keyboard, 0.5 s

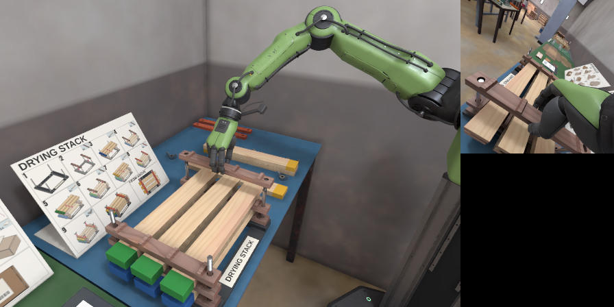R -9 434 685, -1 100 2, -47 2 -88, 26, tips 15 25 124, 24 66 125, 7 66 125, -10 43 56. Base. Camera 609, 1 50 87, 100 -3 0

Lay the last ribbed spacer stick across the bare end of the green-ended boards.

> f53 x15
